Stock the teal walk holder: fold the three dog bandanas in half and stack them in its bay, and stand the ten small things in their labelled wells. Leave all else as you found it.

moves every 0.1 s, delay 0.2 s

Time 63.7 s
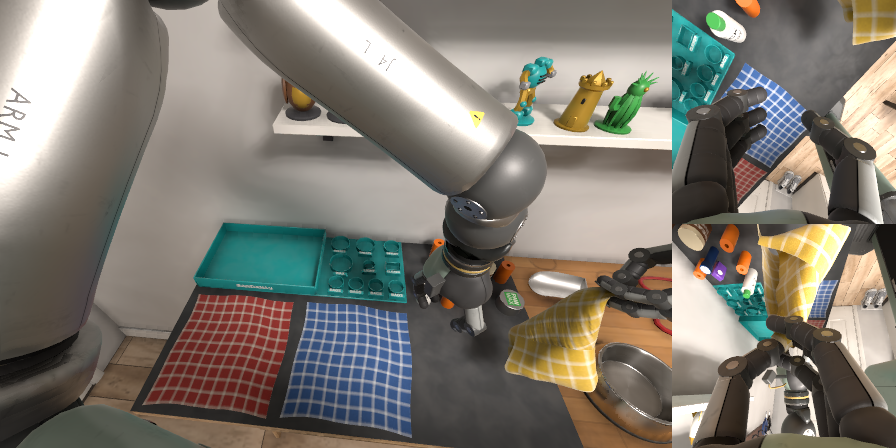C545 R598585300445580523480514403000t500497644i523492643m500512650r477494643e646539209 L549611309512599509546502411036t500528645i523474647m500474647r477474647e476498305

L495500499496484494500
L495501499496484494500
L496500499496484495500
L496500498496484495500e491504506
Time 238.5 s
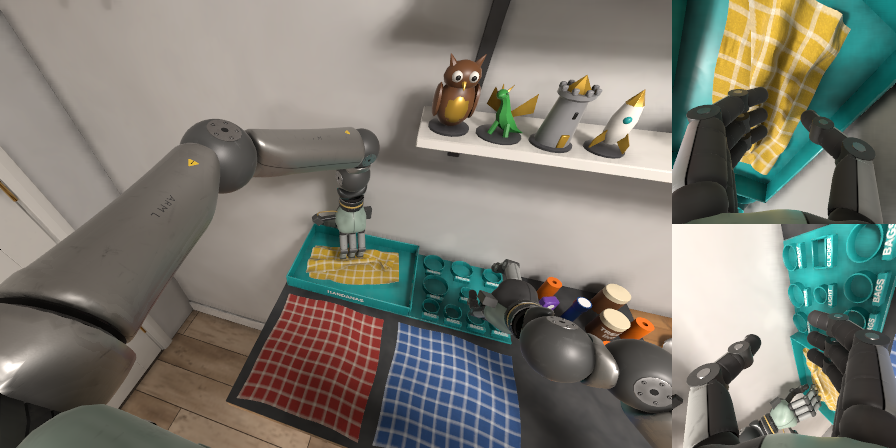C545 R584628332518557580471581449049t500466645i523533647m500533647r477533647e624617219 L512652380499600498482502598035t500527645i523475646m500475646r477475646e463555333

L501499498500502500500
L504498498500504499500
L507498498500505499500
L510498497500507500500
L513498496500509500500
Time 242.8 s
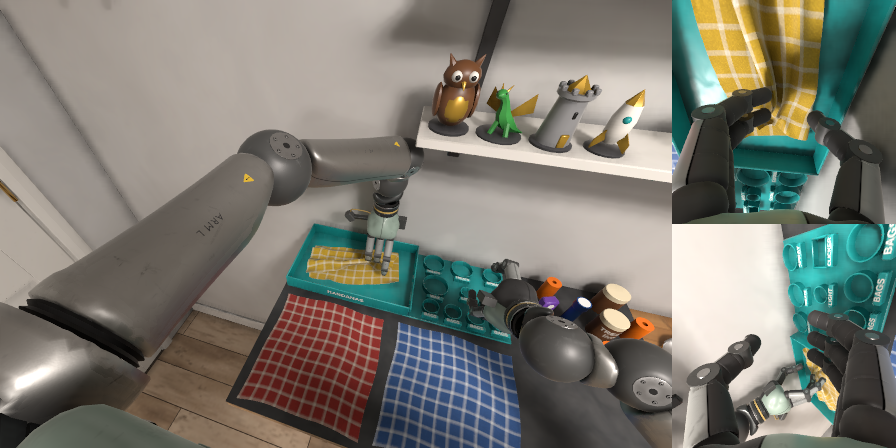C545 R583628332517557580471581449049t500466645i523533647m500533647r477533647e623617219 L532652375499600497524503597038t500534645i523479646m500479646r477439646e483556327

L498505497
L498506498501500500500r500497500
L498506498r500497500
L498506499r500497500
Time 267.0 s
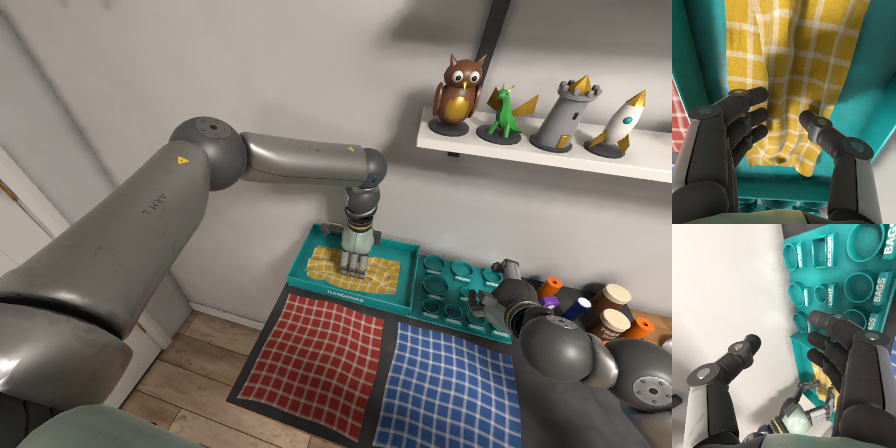C545 R584628332517557580471581449049t500466645i523533647m500533647r477533647e624618219 L517657368500600499527501596032t500526645i523475647m500476647r477475647e460555333

L502500508
L502501507
L501501505
L500502504500500501500t500501500
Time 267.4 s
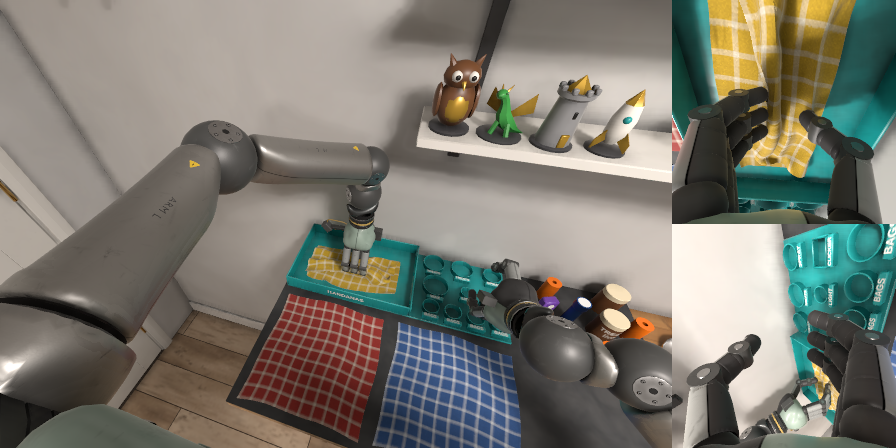C545 R583628332517557580471581449049t500466645i523533647m500533647r477533647e623618219 L518657371500600498527502596032t500525645i523475647m500476647r477475647e463556333

L500503503
L500503501
L500502501
hold
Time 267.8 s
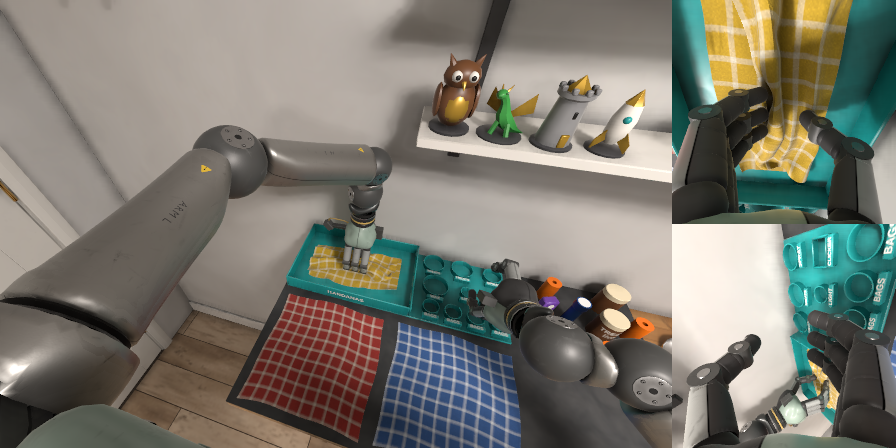C545 R583628332517557580471581449049t500466645i523533647m500533647r477533647e623618219 L519658373499600497527503596032t500526645i523475647m500476647r477475647e467557332

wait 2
L499500499
L499501499
L499502498
L499502498
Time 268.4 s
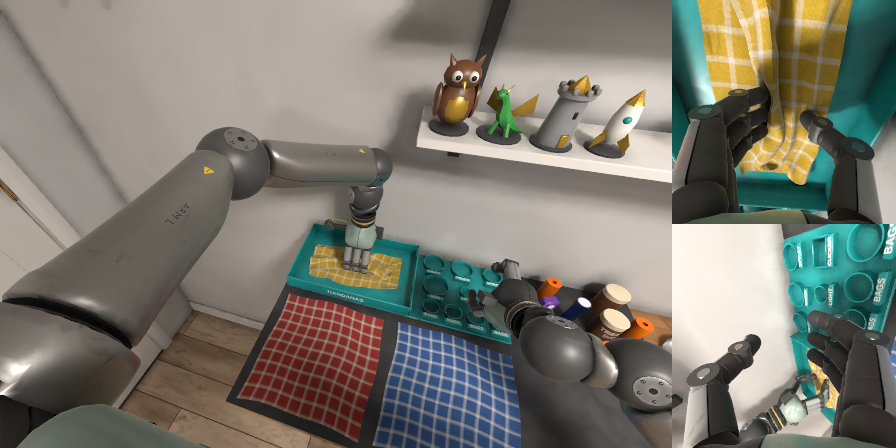C545 R583628332517557580471581449049t500466645i523533647m500533647r477533647e623618219 L519659374499600498527503596032t500526645i523475647m500476647r477475647e467558332

hold
hold
Lr500500499
L498502498
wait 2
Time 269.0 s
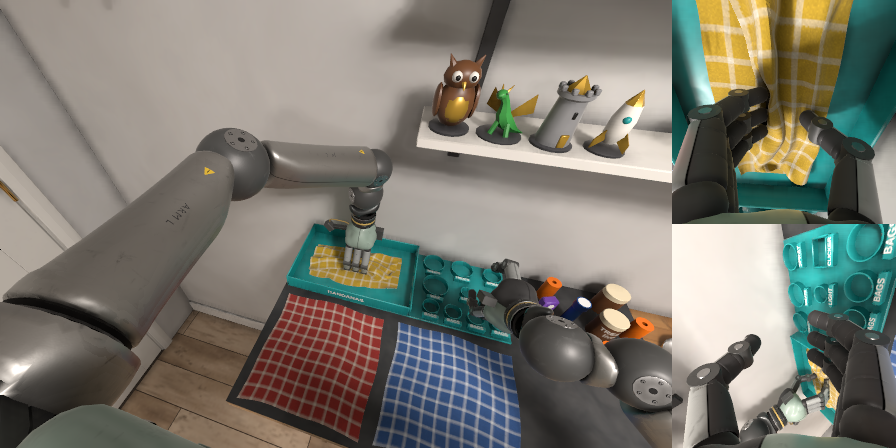C545 R584628332517557580471581449049t500466645i523533647m500533647r477533647e624618220 L519660374499600498527502596032t500526645i523475647m500476647r477476647e467558332

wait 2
L499502498500500500500
Li500501500
hold
Li500501500
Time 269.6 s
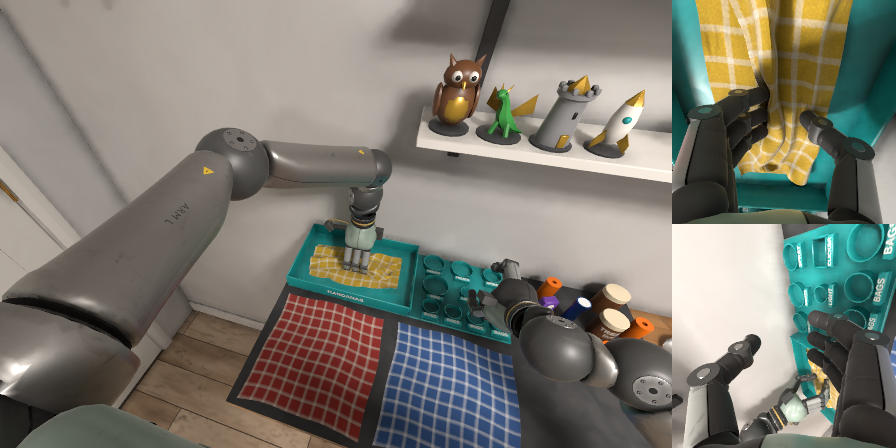C545 R584628332517557580471581449049t500466645i523533647m500533647r477533647e623618220 L519660374499600498527502596032t500526645i523475647m500476647r477476646e467558332

Li500501499
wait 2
Li500491501m500492501r500491501
Lm500490502
Li500490502m500490502r500490502
Lt500501501i500490501m500490501r500490501
Li500490501m500490501r500490501
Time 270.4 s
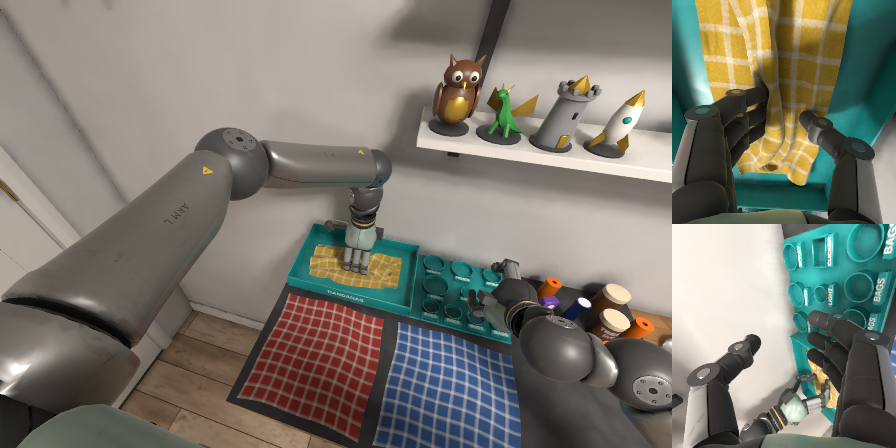C545 R584628332517557580471581449049t500466645i523533647m500533647r477533647e623618220 L519660374499600499527501596035t500525645i523471647m500473647r477470647e467558332

L498503498i500490501m500490501r500490501
Li500490500m500490500r500490500
Li500491500m500491500r500491500
L498503498i500492499m500492499r500492499
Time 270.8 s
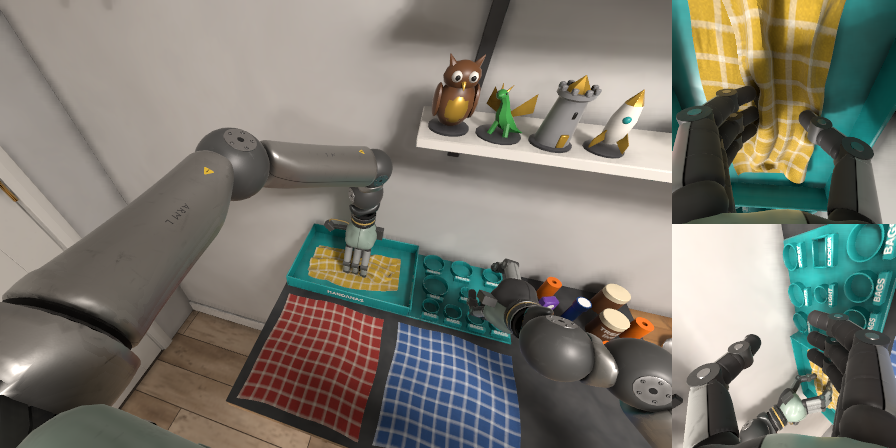C545 R583628332517557580471581449049t500466645i523533647m500533647r477533647e623618220 L519659374499600498527502596042t500525645i523462648m500465648r477461648e467558332

Li500492499m500492500r500493499
Li500492499m500492500r500494499
Lm500492499
hold
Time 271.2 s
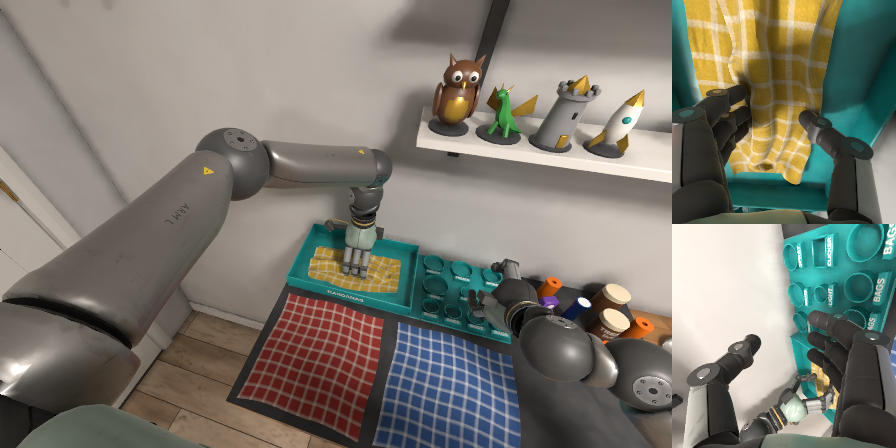C545 R584628332517557580471581449049t500466645i523533647m500533647r477533647e623618220 L519660374499600499527502596051t500525645i523453647m500456648r477452648e467558332

Li500494500m500493499r500494500
Li500498501m500493500
L498503498499500500500m500494500r500494500
Li500499501m500495500r500495500
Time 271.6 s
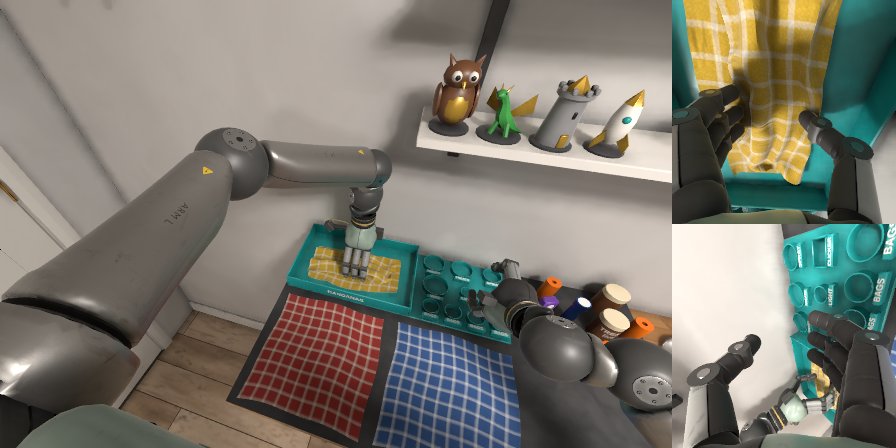C545 R584628332517557580471581449049t500466645i523533647m500533647r477533647e623618220 L519660374499600499527501596058t500525645i523448647m500449647r477448647e467558332

Li500498501m500495500r500495500
Li500497501m500495500r500496500
Li500497500m500496500r500496500
Li500496500m500496500r500496500
Li500496500m500496500r500496500
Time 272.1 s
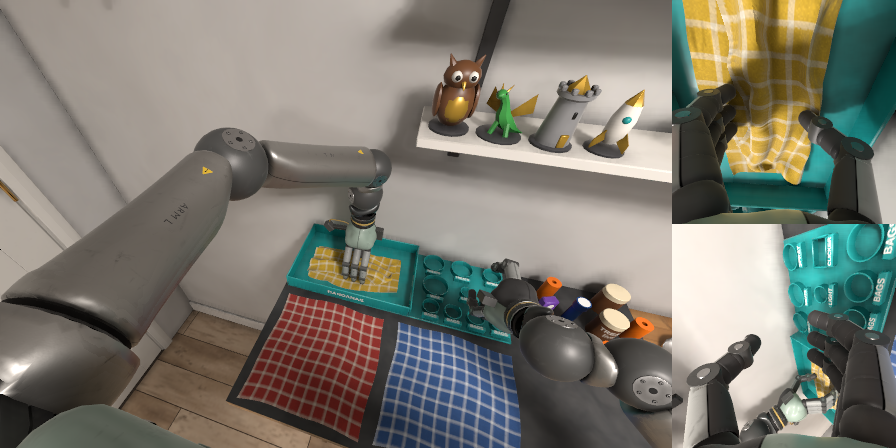C545 R584628332517557580471581449049t500466645i523533647m500533647r477533647e623618220 L519660374500600499527501596068t500525645i523442648m500439647r477439647e467558332

Li500496500m500496500r500496500
Li500496500m500496500r500496500
Li500496500m500496500
Li500496500
L499499499500500500500i500496500
Li500496499
L498500498499500500500i500495499
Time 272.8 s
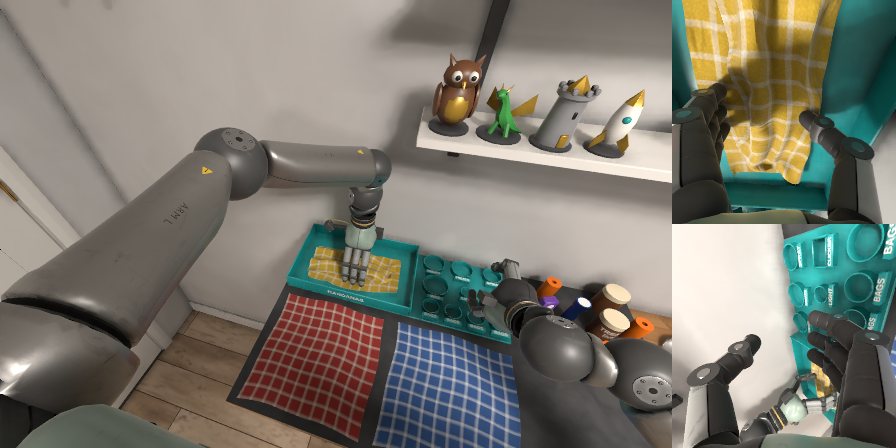C545 R584628332517557580471581449049t500466645i523533647m500533647r477533647e623618220 L519659374500600499527501596077t500526645i523434648m500431647r477431647e467558332

L498497497i500495499
L498494497i500496499m500500499
Li500497499
L499497499
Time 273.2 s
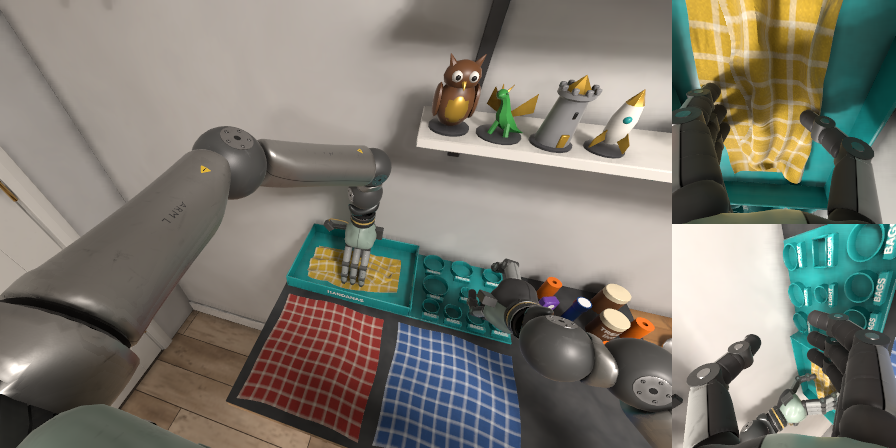C545 R583628332517557580471581449049t500466645i523533647m500533647r477533647e623618219 L519659374500600498527502596078t500526645i523428647m500431647r477431647e466557332

hold
hold
hold
L499498499t500526499i500504500m500504500r500502499
L499496499t500523499i500507500m500508500r500506499
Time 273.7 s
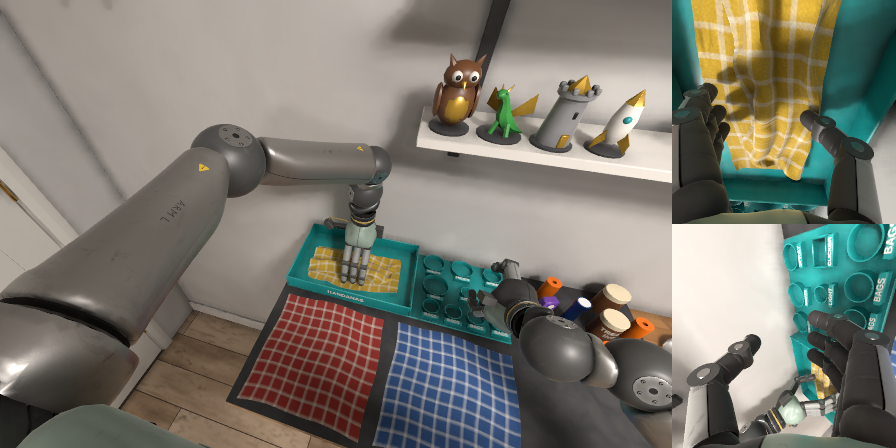C545 R583628332517557580471581449049t500466645i523533647m500533647r477533647e623618219 L519658374500600498527502596078t500527646i523426647m500431646r477431647e466557332

L499495499t500516499i500510500m500510500r500508499
L499494499i500510500m500511500r500510500
L499493499i500511500m500511500r500510500
L498493499501500500500t500511500i500511500m500512500r500511500
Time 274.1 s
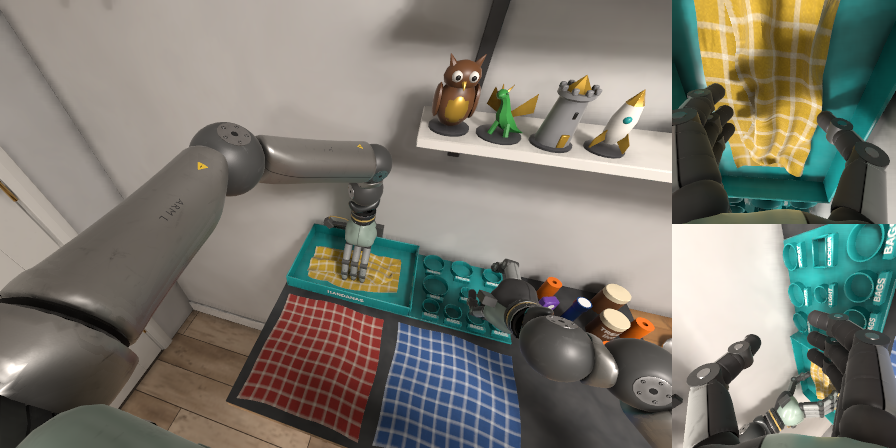C545 R583628332517557580471581449049t500466645i523533647m500533647r477533647e623618219 L519656374500600498527502596088t500546645i523435647m500440646r477438646e466556332

Lt500512500i500511500m500512500r500511500
L497497499t500511500i500511500m500512500r500512500
L496498499i500511500m500511500r500512500
L495498499500501500500i500512500m500512500r500512500
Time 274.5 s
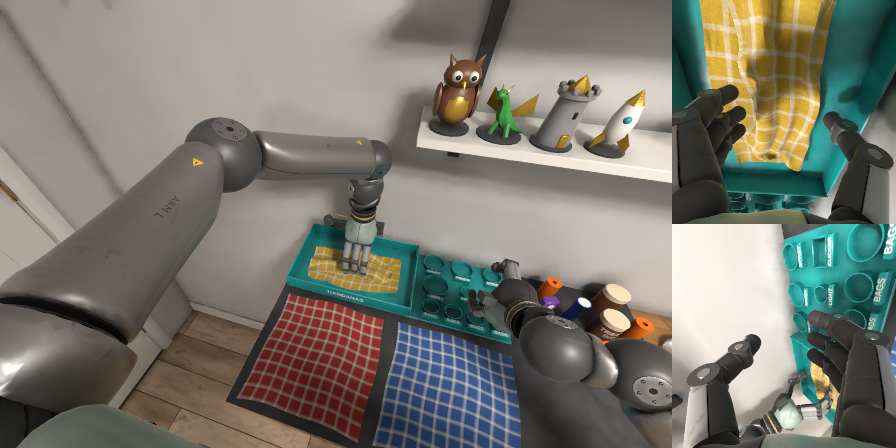C545 R584628332517557580471581449049t500466645i523533647m500533647r477533647e623618219 L519654374500600499527501596083t500554645i523448647m500454646r477451646e465554332

L494498500i500512500m500512500r500512500
L493498500i500512500m500512500r500512500
L492498500i500512500m500506500r500512500
L491498500501501499500i500512500m500505500r500505500
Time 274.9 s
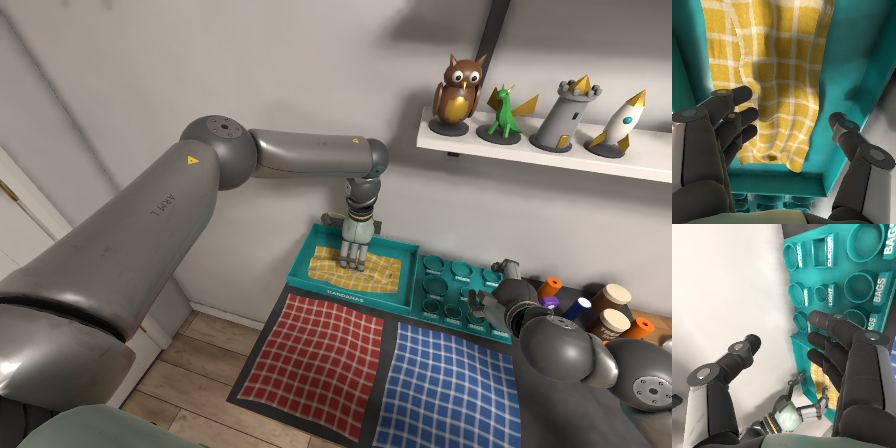C545 R584628332517557580471581449049t500466645i523533647m500533647r477533647e623618219 L517654374499600499528501596073t500558645i523461647m500467646r477465646e463554332

L491499500i500505500m500504500r500505500
L492499500i500505500
L493499501t500489500i500501500m500501500
L495499500t500492500i500502500m500501500r500501500
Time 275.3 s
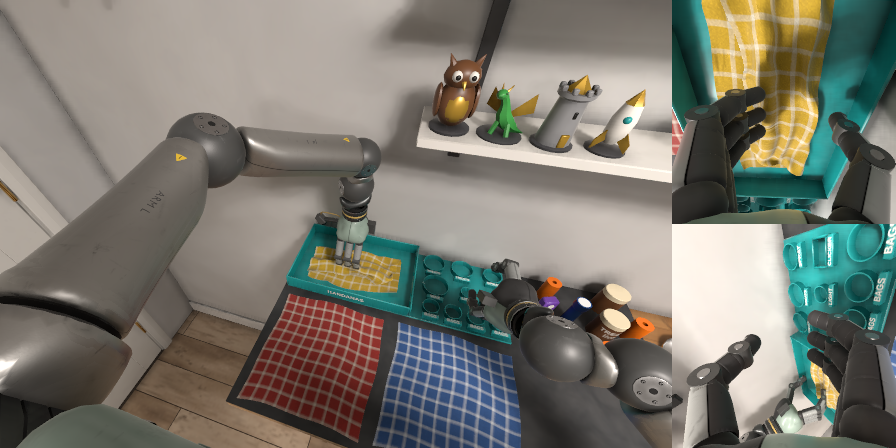C545 R584628332517557580471581449049t500466645i523533647m500533647r477533647e624618219 L514654374500600500529500596067t500558645i523472647m500474646r477473647e459553333

Lt500490500i500502500
Lt500491500
Lt500489500
Lt500488500
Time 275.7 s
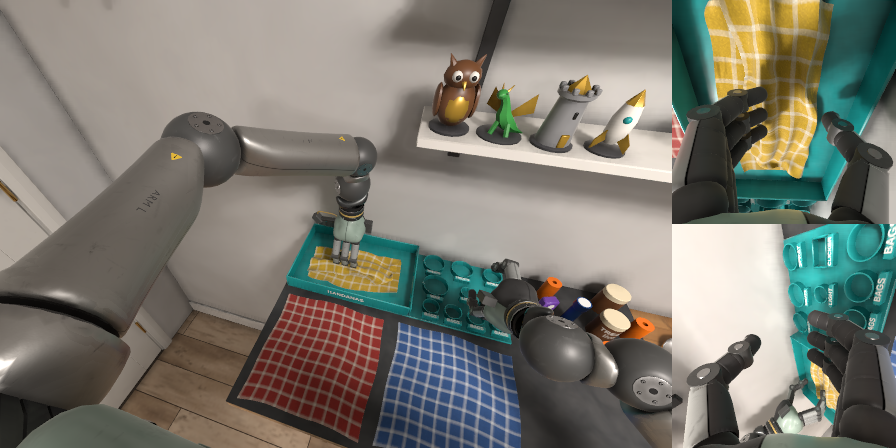C545 R584628332517557580471581449049t500466645i523533647m500533647r477533647e623618219 L512653375500600500529500596057t500550645i523475647m500475646r477475646e458553333

Lt500488500
L499500499t500488500
L499502499t500488500
L499504499t500496499i500502499m500503500r500503500
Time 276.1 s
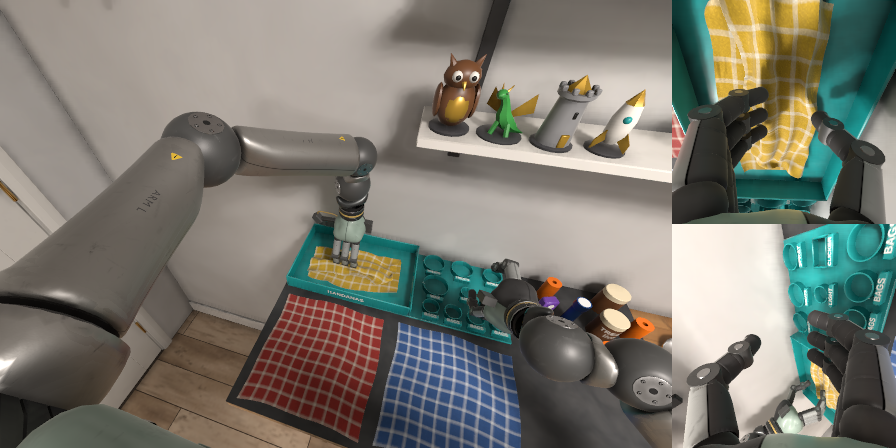C545 R584628332517557580471581449049t500466645i523533647m500533647r477533647e623618219 L512653375500600500529500596044t500537645i523475647m500475646r477475646e458553333

L499505499499500501500t500491498i500505499m500506499r500506499
L499506499t500497500i500499500m500499500r500499500
L499507499499500500500t500496500i500501500m500501500r500501500
L499506499t500499501i500497501m500497501r500497501
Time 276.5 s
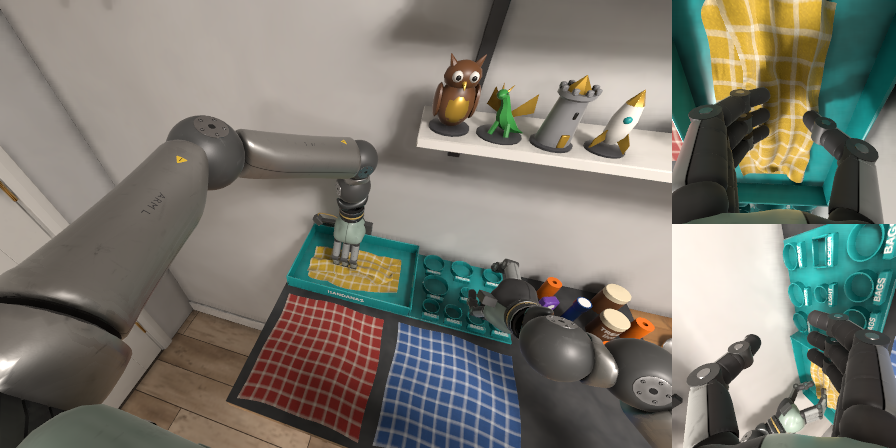C545 R584628332517557580471581449049t500466645i523533647m500533647r477533647e624618219 L512656375499600499529501596032t500528644i523478646m500478646r477478646e459554333

L499505499i500498500
L499504499500500500500r500498500
L499502499m500499500
L499500499
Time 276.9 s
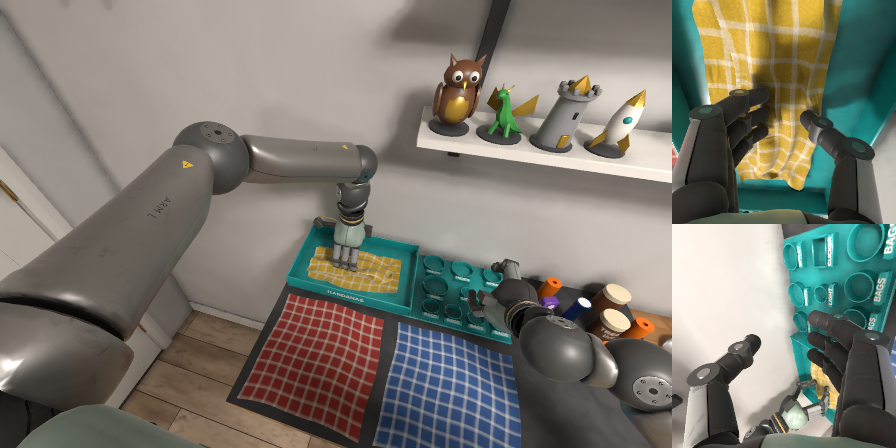C545 R583628332517557580471581449049t500466645i523533647m500533647r477533647e623618219 L512658375500600498529502596032t500526645i523476647m500476647r477476647e460556333

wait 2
L499500499
L499501499
L499502498
L499503498
L499503499
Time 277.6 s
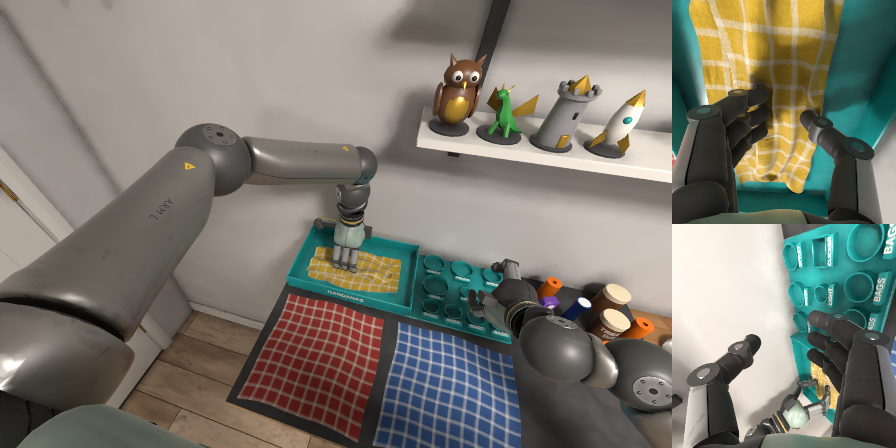C545 R584628332517557580471581449049t500466645i523533647m500533647r477533647e623618219 L512659375499600498529502596033t500526645i523475646m500476647r477475646e460557333

hold
L499503498499500501500t500501500
hold
hold
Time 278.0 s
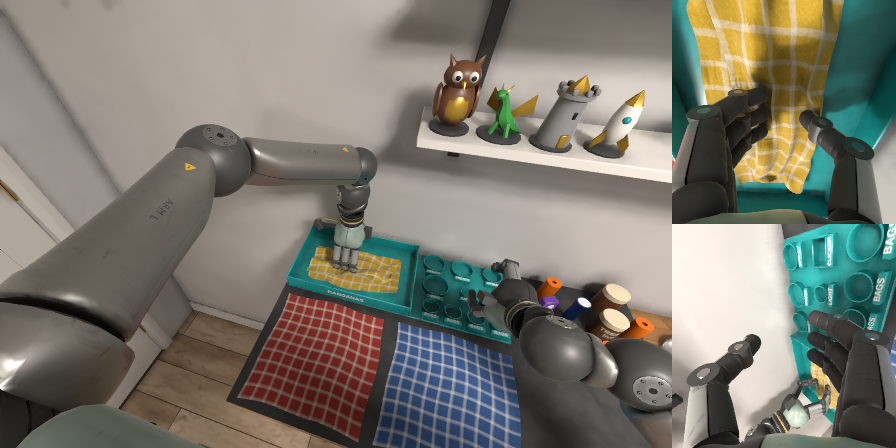C545 R584628332517557580471581449049t500466645i523533647m500533647r477533647e624618220 L512660375500600499529501596033t500526645i523475646m500475647r477475646e460557333

Lr500500501
hold
hold
hold
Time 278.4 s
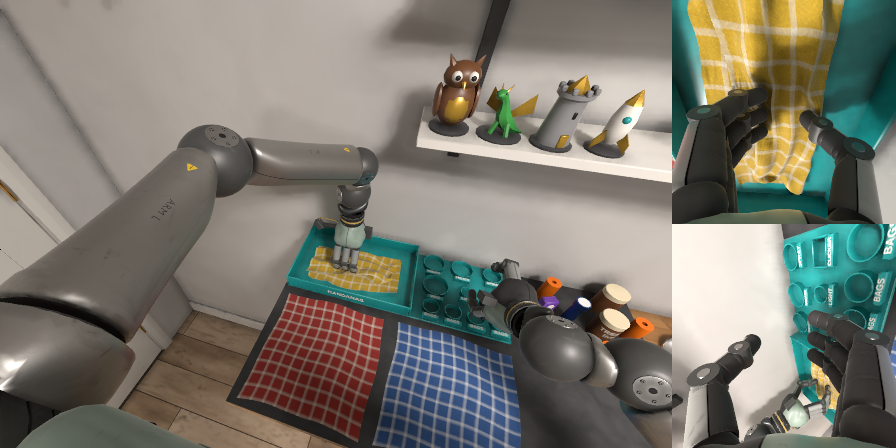C545 R584628332517557580471581449049t500466645i523533647m500533647r477533647e624618220 L512660375499600498529502596033t500526645i523475646m500475647r477476647e461557333

Li500490501m500491501r500491501
Lm500490501
Li500490501m500490501r500490501
Li500490501m500490501r500490501
Li500490501m500490501r500490501
Li500490501m500490501r500490501
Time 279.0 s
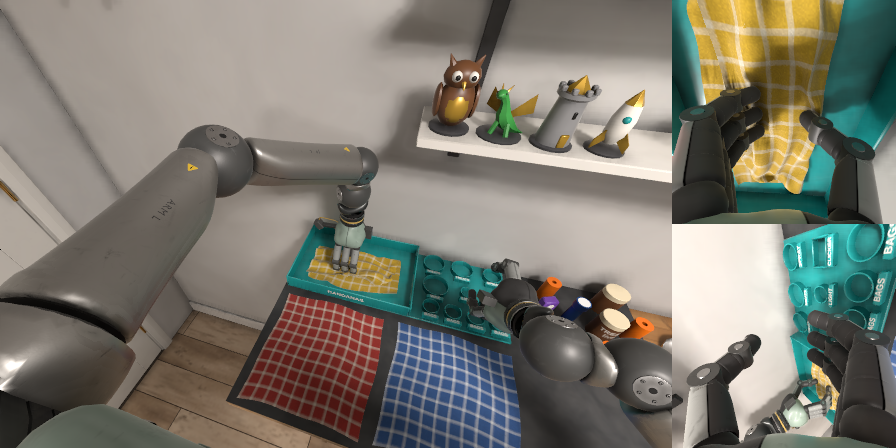C545 R584628332517557580471581449049t500466645i523533647m500533647r477533647e623618220 L512659375499600498529502596040t500526645i523466647m500468647r477471647e461557333

L498503498i500490500m500490500r500490500
Li500490499m500490500r500490500
Li500490499m500490500r500490500
Li500491499m500490500r500490500
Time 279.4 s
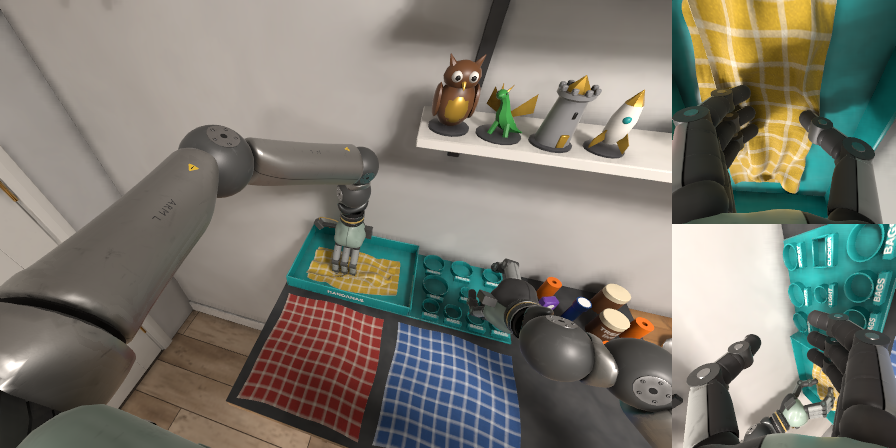C545 R584628332517557580471581449049t500466645i523533647m500533647r477533647e623618220 L512659375499600497529503596047t500525645i523456648m500461648r477463647e462557333

Li500492499m500490500r500490500
Lm500490499r500490500
Lm500491499r500490499
Lt500504501m500491499r500490499
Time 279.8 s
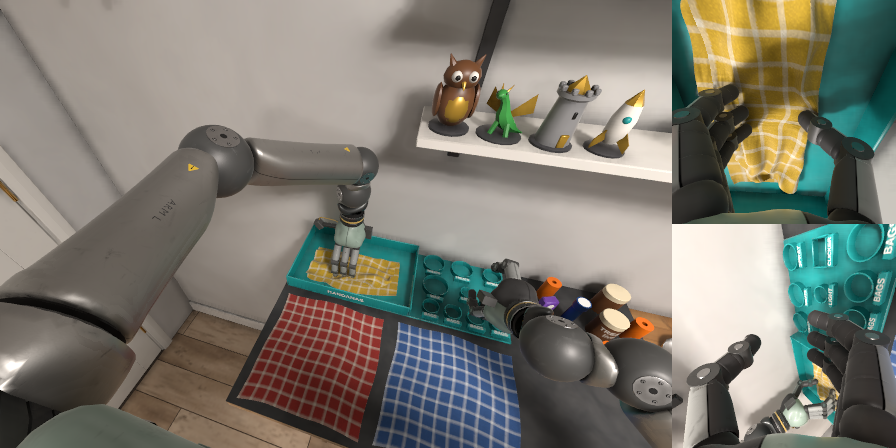C545 R584628332517557580471581449049t500466645i523533647m500533647r477533647e623618220 L512660375499600498529503596052t500524644i523446647m500454648r477457647e461557333

Lm500494499
Lr500494500
hold
Li500501500m500501500r500501500
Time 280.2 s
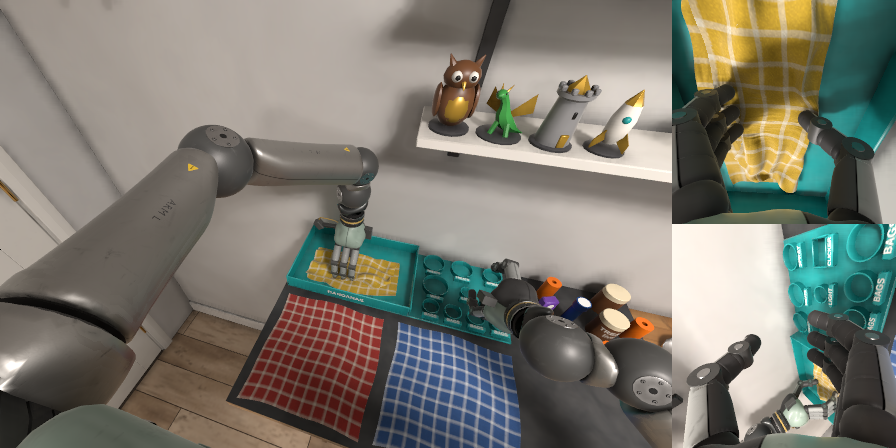C545 R584628332517557580471581449049t500466645i523533647m500533647r477533647e623618220 L512660375499600498529502596062t500525644i523443647m500444647r477446647e461557333

Li500506500m500507500r500508500
hold
Li500506500m500507500r500508500
Li500504500m500506500r500505500
hold
